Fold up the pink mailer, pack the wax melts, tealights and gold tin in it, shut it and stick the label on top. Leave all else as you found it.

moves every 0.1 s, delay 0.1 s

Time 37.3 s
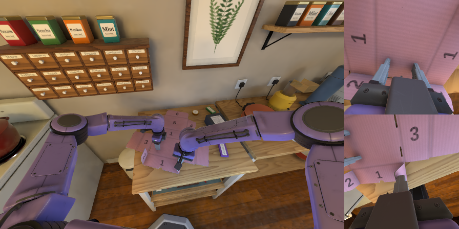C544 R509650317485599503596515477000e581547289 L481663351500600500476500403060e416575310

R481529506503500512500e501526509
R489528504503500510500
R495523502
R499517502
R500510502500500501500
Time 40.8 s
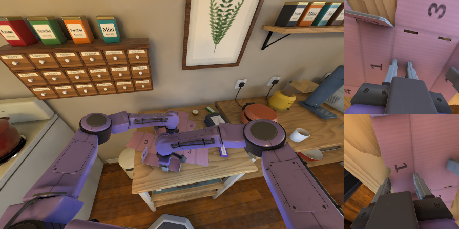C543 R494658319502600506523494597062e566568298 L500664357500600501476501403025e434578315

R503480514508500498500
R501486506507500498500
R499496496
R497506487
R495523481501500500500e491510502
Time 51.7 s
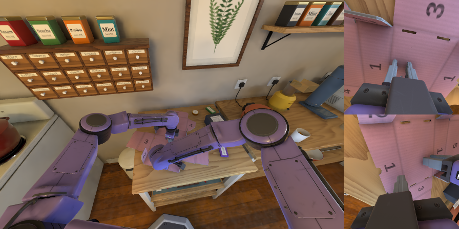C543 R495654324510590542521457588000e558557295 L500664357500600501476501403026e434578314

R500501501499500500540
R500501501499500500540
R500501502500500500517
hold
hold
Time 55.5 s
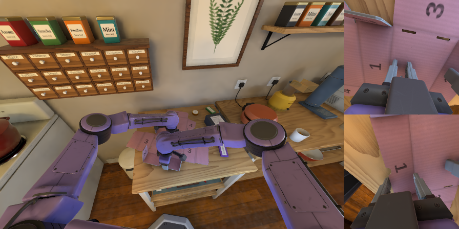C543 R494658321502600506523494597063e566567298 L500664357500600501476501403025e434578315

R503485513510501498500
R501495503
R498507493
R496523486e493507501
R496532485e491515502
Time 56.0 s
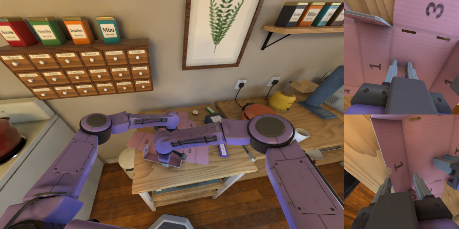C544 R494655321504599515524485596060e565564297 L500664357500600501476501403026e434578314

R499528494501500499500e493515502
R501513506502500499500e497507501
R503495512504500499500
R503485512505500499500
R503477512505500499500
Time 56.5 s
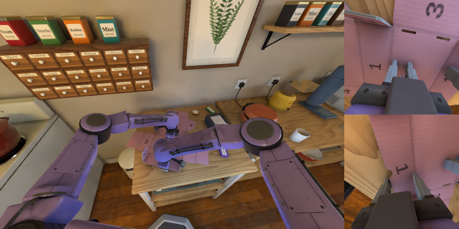C544 R494661320505598518523481595060e563565297 L500664357500600501476501403026e434578314

R503474515506500498500
R504476518510500498500e500481496
R504481518515500497495e495483496
R503492514516500496500
R502502509514500496482
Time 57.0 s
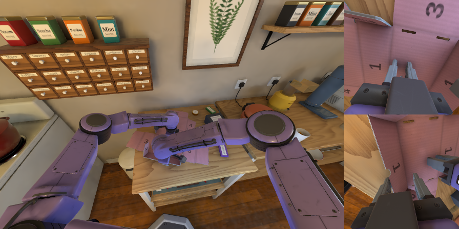C543 R495652325507595529523470593057e563559296 L500663357500600501476501403025e434578315

R500510502
R499511497504500499500
R500508496
R500505499
hold
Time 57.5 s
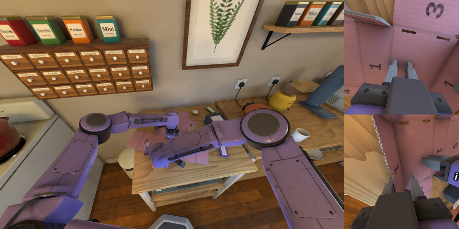C543 R495654324510591541521458588040e558557296 L500663357500600501476501403025e434578315

R501501502500500500474
hold
hold
hold
R501502505500500500485
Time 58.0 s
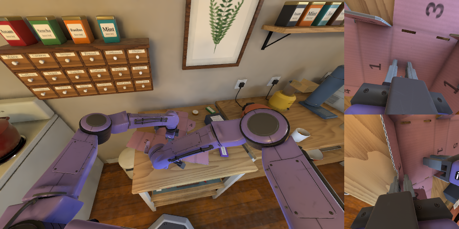C543 R495654324510591541521458588014e558557296 L500663357500600501476501403025e434578315

hold
R501504504
hold
hold
R501502505491500502500 L494490504
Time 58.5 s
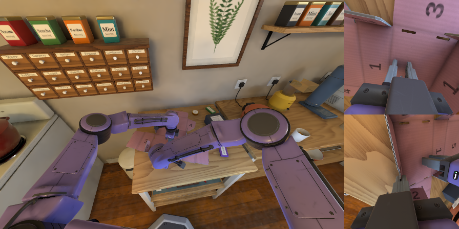C543 R495653325510590542521457588003e558557296 L500663357500600501476501403025e434578315

R502500507482500504500e522514504 L488469511
R503499510475500506500e527520505 L480451521
R503500509474500507500e523525505 L474446528500500500532
R503501509474500507500e516526504 L467456532
R502502508476500506500e510526503 L460467537500500500540
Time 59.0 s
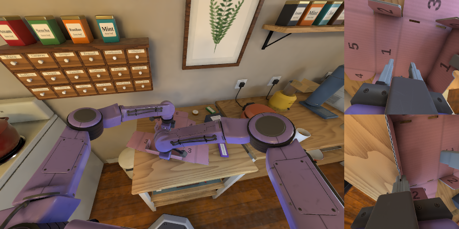C544 R495652327504599512523487596003e566564297 L491646365500600501476501403058e428570313

R501502506483500505500 L454481540499500500532
R500503504 L454493540e494507499
R500503501 L464518530e500518501
L478538518e504524502
Re503503500 L491543508e506523502
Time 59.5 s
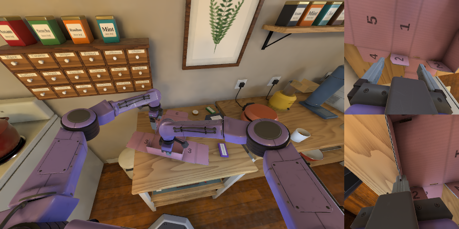C544 R496652329500600498523502597003e568568297 L474646380501600500476500403090e426574313

L497531504
L500516501
hold
hold
hold
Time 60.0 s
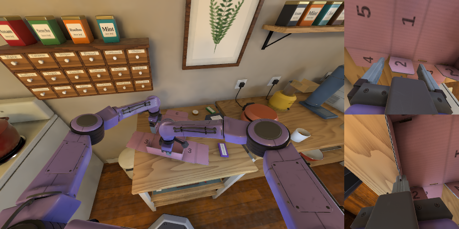C544 R496652329500600498523502597003e567568297 L473654380500600500476500403090e427578313

hold
hold
hold
L501500501
hold
L501501501
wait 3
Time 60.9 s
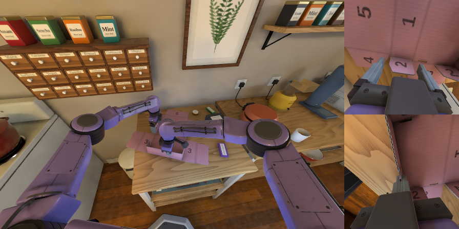C544 R496652329500600498523502597003e567568297 L473655380500600500476500403090e428578313

R500507500 L499500492
R500510499 L497499485500499500500
L496495482499499501500
R500511499 L496491486498499501500
L497488489496500501500
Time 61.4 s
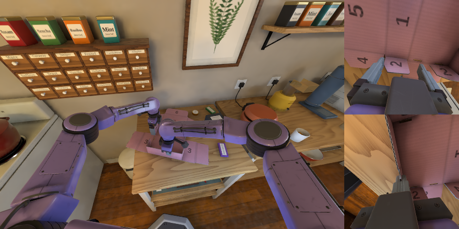C543 R496652330500600499523501597003e567569298 L472653376500600501477500403091e423576313

L497486487494500501500
L495485485493500501500
L495486482493500501496e491493497
L494491479493500502500e489495496
L494495477494500502493
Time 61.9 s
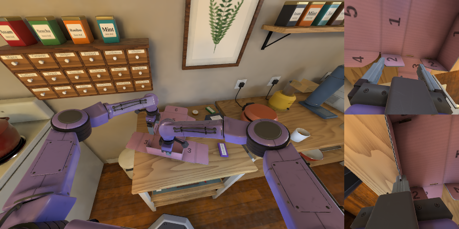C543 R496652330500600498522502597003e567569298 L471645370499600495477495403090e418571311

L494499476
L493504476496500501493
L493508476497500500500
R500511500499501500500 L493512478498500500496
L494515480500500499500
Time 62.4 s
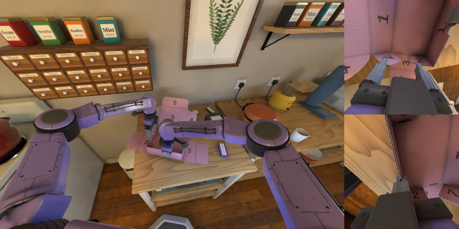C543 R496652330500600499522501597003e567569298 L469643361498600495477494403074e412568309

L495517483501500499500
L496519486502500499500
L499520489502501499492e489510495
L500518493501501500500e493510497
L500514497499501500497e499506500
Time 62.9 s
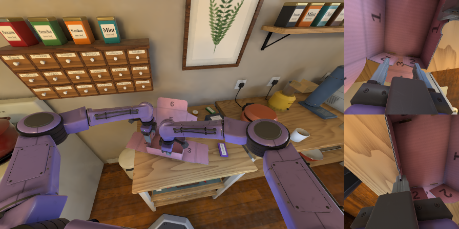C543 R496652330500600499522501597003e567569299 L468646354500600502477502403065e404568306

L500512501e503503502
hold
hold
L498510499497499500500
L497509496497498500500
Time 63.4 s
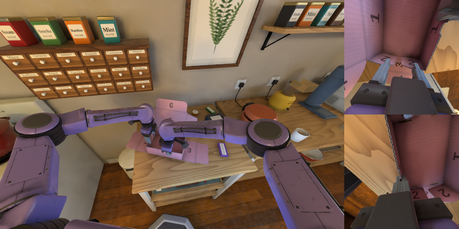C543 R496652330500600499522501597003e567569298 L468646353500600503477503403061e403568305

L496509495
L496509496497499500496
hold
hold
hold
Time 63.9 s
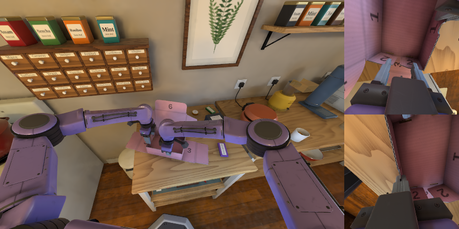C543 R496652329500600499522501597003e567568298 L467647352501600502479502402055e402568304

hold
L499497502
L499485504498500501509
L500474507
L501471508499500500517e501489499
L501479507e500494499
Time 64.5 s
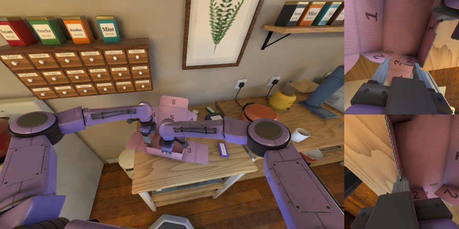C543 R496652329500600499522502597003e567568298 L467640352500600501479501402078e402565304

L500491505499500500508
hold
L500502502500500500500
L500502502
hold
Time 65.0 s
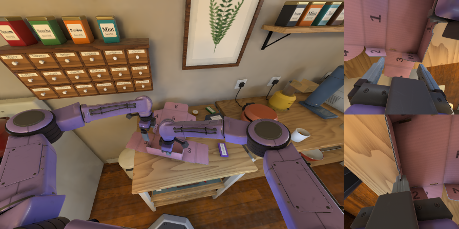C543 R496652329500600498522502597003e567569298 L467636353500600500478500402090e403564304

hold
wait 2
L499502503
L499503504
hold
hold
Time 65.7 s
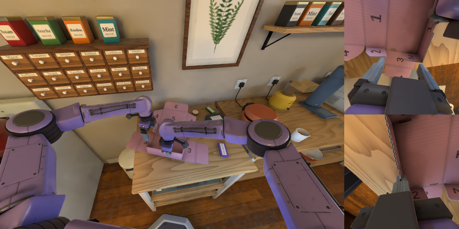C543 R496652329500600498522502597003e568569298 L467637354500600501478501402090e403564304

hold
R500511499499500500500 L503501516
L505501531
L508501543
R500511499 L508503544e529509515
L507509542
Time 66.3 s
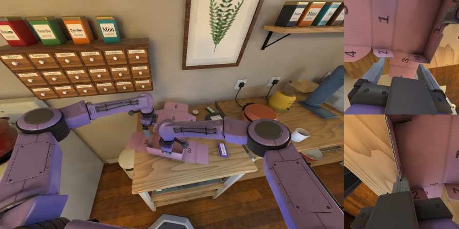C543 R496652329500600499522501598003e568568298 L469637362500600501478501402090e408565307

L506516537
L504528525
L502535512500500500500
L498531498497501501500
L496518489495500501500
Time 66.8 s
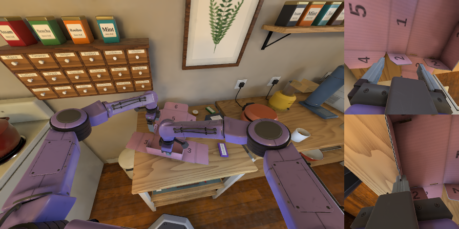C543 R496652329500600499522501598003e567568297 L471646375500600500478500402090e420572312

L496502485494500501500
L496493483494500501497e492497498
L495490482495500501500
L495492481495500501493
L495496480
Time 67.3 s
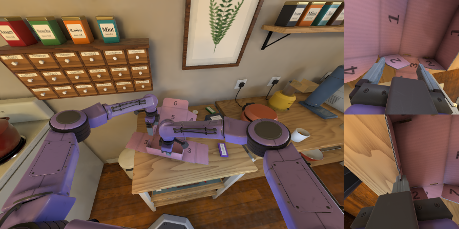C543 R496652329500600499522501598003e567568298 L470646368498600493478492403082e416571311

L495499479498500500495
L495503478500500500500
L495506479501500500496
L495509481503500500500
L496511484504500499497e480504490
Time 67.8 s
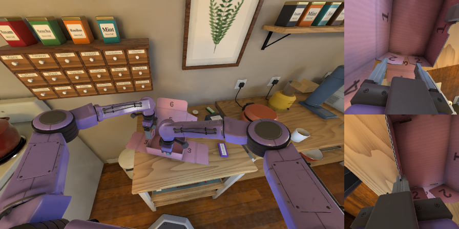C543 R496652329500600499522501598003e568568298 L468645358498600493478493403074e408568307

L498512486505500499500
L499513489505500498500
L500511493
R500511499498500500500 L501510496500501499495
hold
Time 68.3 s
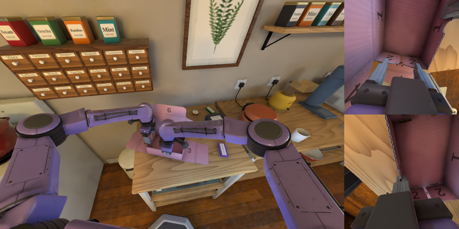C543 R496652329500600499522501598003e568568298 L467647354500600502478502402070e403569305

L500510499499500500497
hold
hold
hold
R500511499499500500519
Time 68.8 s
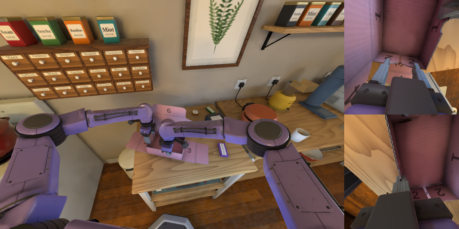C543 R496652329500600499522501598003e567569298 L467647353500600501477500403062e403569305

hold
R499507500499500500500
hold
R502485501
R507460501500502500500
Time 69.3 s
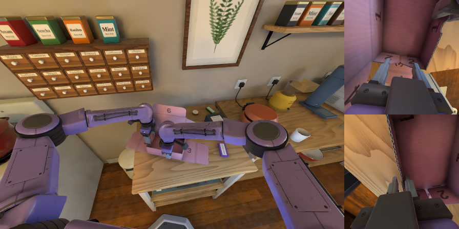C544 R496654328500600498522502598022e567569297 L467647353500600501478501403061e403569304

R523449501500513500500e525465492
R547461498500531499500e542464486
R569484496500547498500e555470480
R581498496501554498500e558473475
R584503496501556498489e556477471
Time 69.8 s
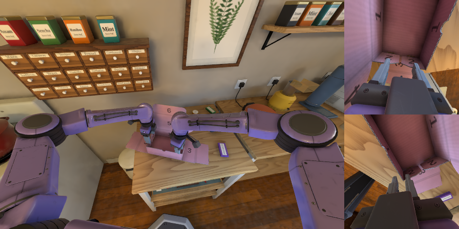C544 R517640327500600499563500577022e585554291 L467647353500600501478501403061e403569304

R584506497500557498500e552481468
R582514503500557497482e543490472
R578526511500557497500e532500479
R567542517500551497500e520512491
R552556517500542498500e509522502
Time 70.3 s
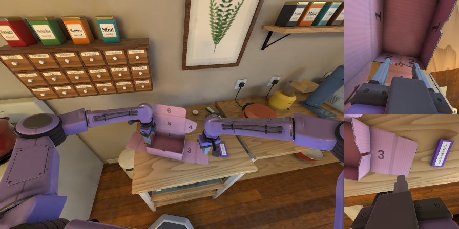C543 R548645328502600500599498511000e601550281 L467647353500600501478501403061e403569304

R533557513500527498500e501526509
R515545507500514499500
R500526504
R491512503
R489503504
